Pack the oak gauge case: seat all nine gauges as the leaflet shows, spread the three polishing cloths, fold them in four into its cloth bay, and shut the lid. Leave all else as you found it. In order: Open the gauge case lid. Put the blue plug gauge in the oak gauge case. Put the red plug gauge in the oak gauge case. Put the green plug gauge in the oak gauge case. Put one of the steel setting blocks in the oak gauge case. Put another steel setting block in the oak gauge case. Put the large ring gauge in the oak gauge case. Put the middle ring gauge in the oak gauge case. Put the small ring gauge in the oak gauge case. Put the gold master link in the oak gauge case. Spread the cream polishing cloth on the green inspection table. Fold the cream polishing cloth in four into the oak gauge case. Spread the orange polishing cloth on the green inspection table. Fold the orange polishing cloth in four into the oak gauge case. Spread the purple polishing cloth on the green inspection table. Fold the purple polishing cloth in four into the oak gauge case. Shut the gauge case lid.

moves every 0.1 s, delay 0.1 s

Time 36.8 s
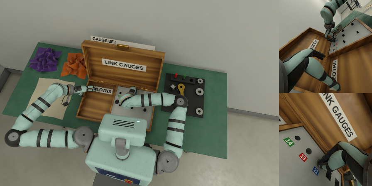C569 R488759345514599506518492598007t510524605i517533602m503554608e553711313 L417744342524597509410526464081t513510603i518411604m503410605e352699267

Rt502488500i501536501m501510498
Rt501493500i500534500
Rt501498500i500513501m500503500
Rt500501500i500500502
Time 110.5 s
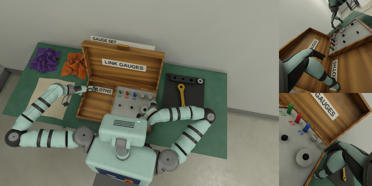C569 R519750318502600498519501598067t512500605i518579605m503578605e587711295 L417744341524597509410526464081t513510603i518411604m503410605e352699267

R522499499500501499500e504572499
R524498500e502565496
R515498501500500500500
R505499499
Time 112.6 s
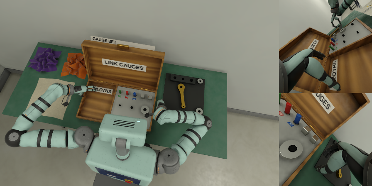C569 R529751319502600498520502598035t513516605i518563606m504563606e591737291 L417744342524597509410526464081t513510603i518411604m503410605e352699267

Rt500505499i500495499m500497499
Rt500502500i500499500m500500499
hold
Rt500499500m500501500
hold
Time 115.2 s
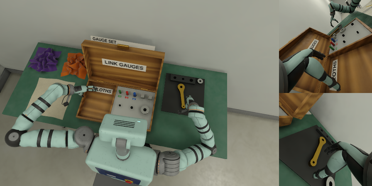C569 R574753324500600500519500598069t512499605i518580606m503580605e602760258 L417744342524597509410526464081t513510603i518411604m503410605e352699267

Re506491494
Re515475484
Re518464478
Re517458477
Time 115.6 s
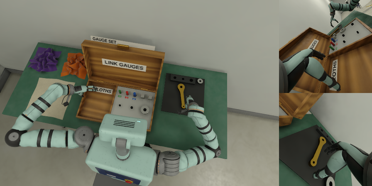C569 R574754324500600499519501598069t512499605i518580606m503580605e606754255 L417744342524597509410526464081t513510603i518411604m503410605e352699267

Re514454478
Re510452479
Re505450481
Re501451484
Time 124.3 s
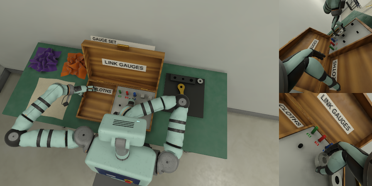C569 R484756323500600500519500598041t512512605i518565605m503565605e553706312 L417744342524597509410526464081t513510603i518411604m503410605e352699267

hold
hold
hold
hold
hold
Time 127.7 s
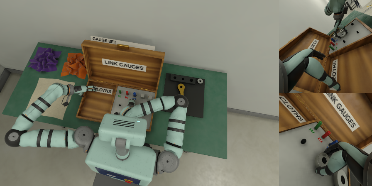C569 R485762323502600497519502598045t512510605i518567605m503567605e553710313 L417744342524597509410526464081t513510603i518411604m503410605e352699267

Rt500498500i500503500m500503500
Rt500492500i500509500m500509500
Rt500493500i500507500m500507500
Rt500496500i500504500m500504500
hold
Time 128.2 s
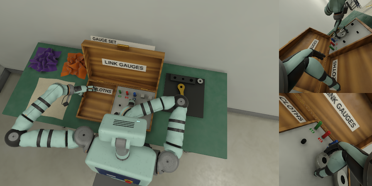C569 R485762323502600497519503598059t512503605i518575606m503575605e553710313 L417744342524597509410526464081t513510603i518411604m503410605e352699267

R500497499
R500492499
R501486498
R502479498e503489497
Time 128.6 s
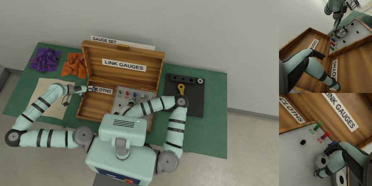C569 R484760323502600497519502598059t512503605i518575606m503575605e553709313 L417744342524597509410526464081t513510603i518411604m503410605e352699267

R505474499e507489496
R516477503
R527485506501500501500
R537492508502500501500
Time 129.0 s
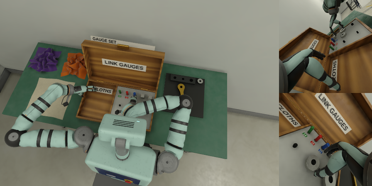C569 R489750324501600498518502598059t512503605i518575606m503575605e557704311 L417744342524597509410526464081t513510603i518411604m503410605e352699267

R543496509502500501500e543518484
R544498508e544522481
R544499507501500500500e540523478
R544499506e538523475
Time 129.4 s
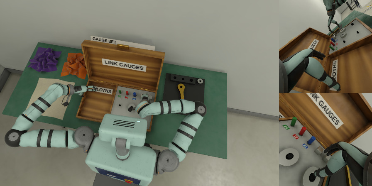C569 R507749328499600500518501598059t512503605i518575606m503575605e576710303 L417744342524597509410526464081t513510603i518411604m503410605e352699267

R544500506
R545500506
R545500506
R544499506
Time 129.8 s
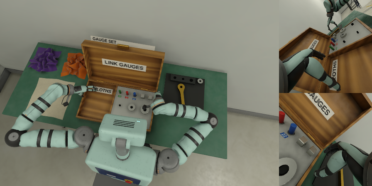C569 R527750331499600500518500598059t512503605i518575606m503575605e592719291 L417744342524597509410526464081t513510603i518411604m503410605e352699267

R544499506e522518468
R544500506
R543501508
R541501514
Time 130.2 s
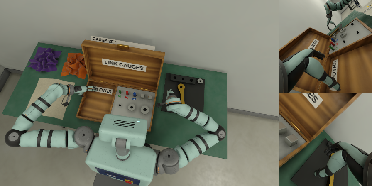C569 R546750335499600500518500598059t512503605i518575606m503575605e603726276 L417744342524597509410526464081t513510603i518411604m503410605e352699267

R539502519
R537503522
R536504524
R536504524
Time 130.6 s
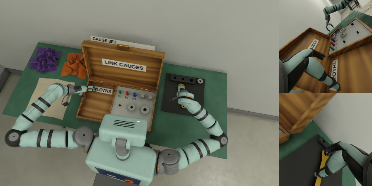C569 R564751344499600499518501598059t512503605i518575606m503575605e607730268 L417744342524597509410526464081t513510603i518411604m503410605e352699267

R536504524e497514504
R536504524e496514506
R536504524501501499500e495511509
R535504525
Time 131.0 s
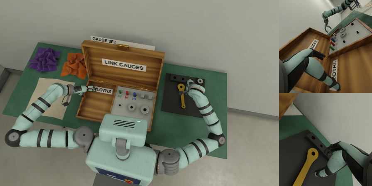C569 R580754355499600499518501598059t512503605i518575606m503575605e606735268 L417744342524597509410526464081t513510603i518411604m503410605e352699267

R535503525
R536503524
R535503524
R534504524
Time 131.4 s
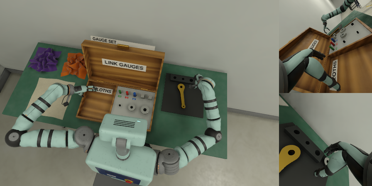C569 R597756366499600499519501598059t512503605i518575606m503575605e603738274 L417744342524597509410526464081t513510603i518411604m503410605e352699267

R531505523
R522508517
R512509509
R504508504
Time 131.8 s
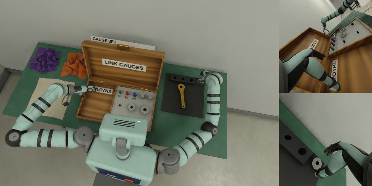C569 R609760375499600499519501598059t512503605i518575606m503575605e598738282 L417744342524597509410526464081t513510603i518411604m503410605e352699267

R500505501
R499502499
hold
hold
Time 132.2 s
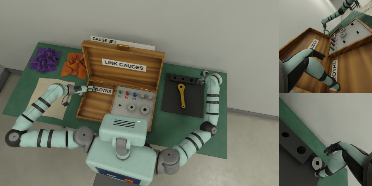C569 R609763375500600500519500598059t512503605i518575606m503575605e598739282 L417744342524597509410526464081t513510603i518411604m503410605e352699267

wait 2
R498498499
hold
R499498499
hold
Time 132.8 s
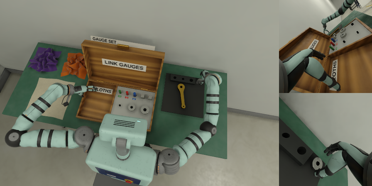C569 R609762375500600500519500598059t512503605i518575606m503575605e598739282 L417744342524597509410526464081t513510603i518411604m503410605e352699267

hold
R500502499
R500506499
R499510500
R499512500
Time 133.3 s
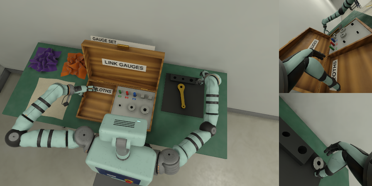C569 R609765376500600500519500598059t512503605i518575606m503575605e597740282 L417744342524597509410526464081t513510603i518411604m503410605e352699267

R500513499
R501511499
R500507499
R500503499
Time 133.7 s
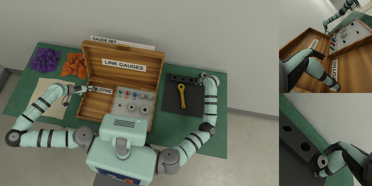C569 R609770376500600500519500598059t512503605i518575606m503575605e597743282 L417744342524597509410526464081t513510603i518411604m503410605e352699267

hold
R500499498
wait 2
Rt501501500i500498500m501497500
Rt501507500i500492500m501492500
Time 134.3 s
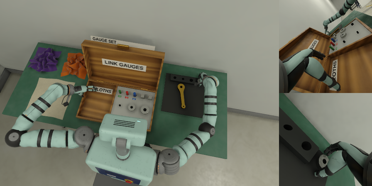C569 R609771376500600500519500598059t512503605i518575606m503575605e597743282 L417744342524597509410526464081t513510603i518411604m503410605e352699267

Rt500511500i500489500m500488500
Rt500511500i500489500m500488500
Rt500510500i500488500m500491500
Rt500502499i500498499m500498499
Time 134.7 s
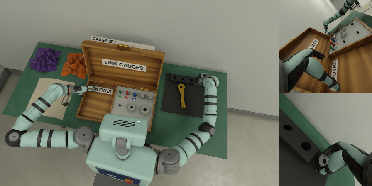C569 R609771376500600500519500598040t513513605i518564606m503567606e597743282 L417744342524597509410526464081t513510603i518411604m503410605e352699267

Rt500503499i499499499m500498498
Rt501508499i499496499m500495499
Ri499493499m500495499
Rt500509499i500492499m500495500
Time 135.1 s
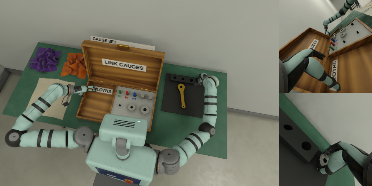C569 R609771376500600500519500598036t513515604i518563605m503564605e597743282 L417744342524597509410526464081t513510603i518411604m503410605e352699267

Rt500510498i500491498m500495499
Rt500512498i500490498m500495499
Rt501513498m500494499
Rt501515497i499490498
Rt501516497i499489498
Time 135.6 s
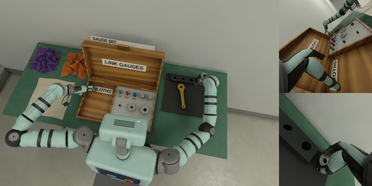C569 R609771376500600500519500598034t513515604i518561605m503562605e597743282 L417744342524597509410526464081t513510603i518411604m503410605e352699267

R500499499
Rt501518496i500488497m501494498
hold
Rt501519496i500488497m501493498
hold
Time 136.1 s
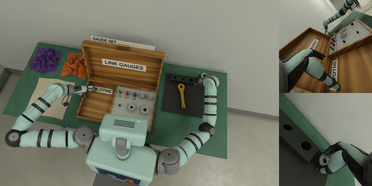C569 R609771376500600500519500598033t513515604i518560605m504562605e597743282 L417744342524597509410526464081t513510603i518411604m503410605e352699267

hold
R500497498
R500493498
R500487499
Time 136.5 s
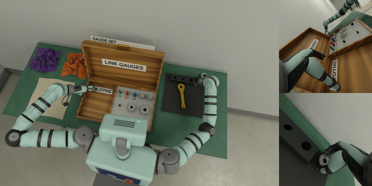C569 R609771376500600500519500598033t513515604i519560605m504562605e597743282 L417744342524597509410526464081t513510603i518411604m503410605e352699267

R500483499
R499482497
R497481495t502522495i499487497m500492498
R494479492t502525493i499485496m500491497
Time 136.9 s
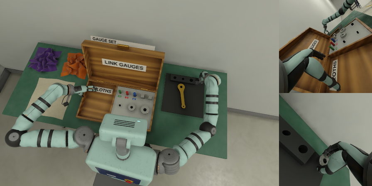C569 R609764375500600500519500598033t512515604i519560605m504562605e598741282 L417744342524597509410526464081t513510603i518411604m503410605e352699267

R490477488t502527492i498483495m500490497
R480480482
R469487478
R463491475
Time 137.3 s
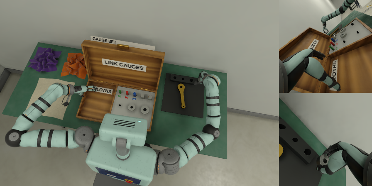C569 R602757369501600500519500598033t512516604i517560605m503562605e601738278 L417744342524597509410526464081t513510603i518411604m503410605e352699267

R461493474
R461494474
R461495474
R461495474
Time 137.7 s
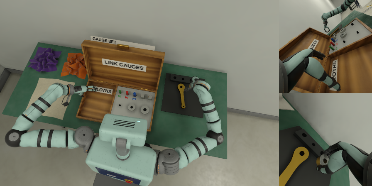C569 R585754359501600501519499598033t512516604i517560605m503562605e605737271 L417744342524597509410526464081t513510603i518411604m503410605e352699267

R461494474
R461494474
R460494473
R460494474
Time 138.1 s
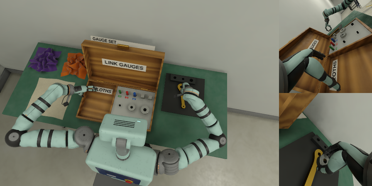C569 R568753347501600501519499598033t512516604i517560605m503562605e606734268 L417744342524597509410526464081t513510603i518411604m503410605e352699267

R461494474
R461494474
R460494475e494492516
R458495480
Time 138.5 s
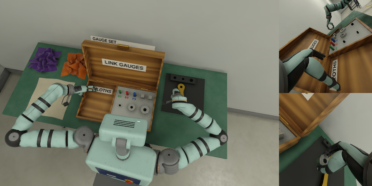C569 R551751336501600501519499598033t512516604i517560605m503562605e606728270 L417744342524597509410526464081t513510603i518411604m503410605e352699267

R456497486
R455498491
R454497493
R454497493
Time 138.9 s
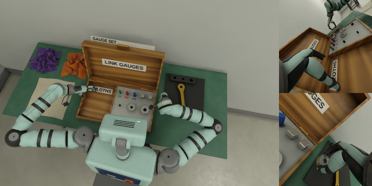C569 R532750331501600500519499598033t512516604i517560605m503562605e599723283 L417744342524597509410525464081t513510603i518411604m503410605e352699267

R454498493e467485535
R454498493e461487534
R454498493
R455498493
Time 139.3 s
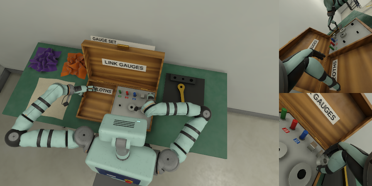C569 R511750329501600500519500598033t512516604i517560605m503562605e583714299 L417744342524597509410525464081t513510603i518411604m503410605e352699267

R455498494
R455498495e455491520
R455499497
R455500498
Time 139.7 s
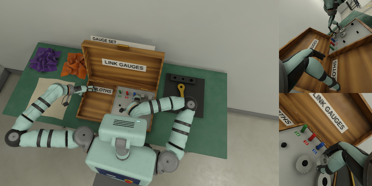C569 R491750327501600500519500598033t512516604i517560605m503562605e563706309 L417744342524597509410526464081t513510603i518411604m503410605e352699267

R455501498e455499510
R455501499e456504508
R459503499e460505505
R471507499e473511504
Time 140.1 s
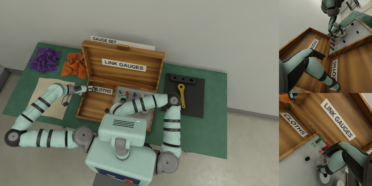C569 R471752327501600500519500598033t512516604i517560605m503562605e542704313 L417744342524597509410526464081t513510603i518411604m503410605e352699267

R485509499e486513503
R495509499e494510502
R500506499e499510502
Re500506501
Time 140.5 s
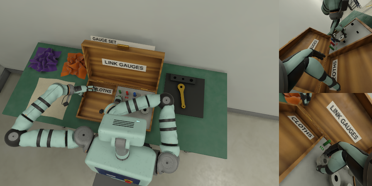C569 R464756327501600500519500598033t512516604i517560605m503562605e533707314 L417744342524597509410526464081t513510603i518411604m503410605e352699267

Rt501526492m501489496
R500498499
hold
hold
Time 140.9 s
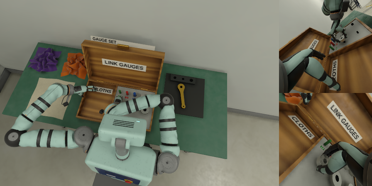C569 R464757327500600500519500598033t512515604i517560605m503561605e533708315 L417744342524597509410526464081t513510603i518411604m503410605e352699267

hold
R501499499
R500500500499500500500
R500500500
R500501499
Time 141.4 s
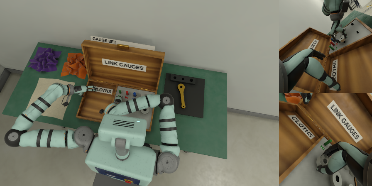C569 R464757327500600499519500598033t512515604i517560605m503561605e533709315 L417744342524597509410526464081t513510603i518411604m503410605e352699267

R500502499499500500500
R500503499
R501503499
R501502499
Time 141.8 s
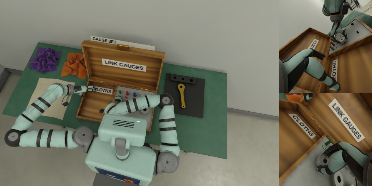C569 R464759327500600498519502598033t512515604i517560605m503561605e533710315 L417744342524597509410526464081t513510603i518411604m503410605e352699267

R501501499i500484496m500489496
R501500498
R501499498
hold
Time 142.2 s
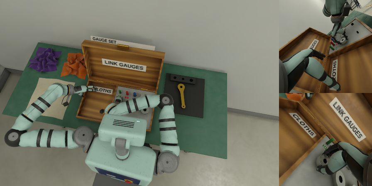C569 R464760327500600498519502598033t512516604i518560605m503561605e533711315 L417744342524597509410526464081t513510603i518411604m503410605e352699267

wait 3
R501498499
hold
hold
R501499499
R501500499
R501501498t503527493
R501501498
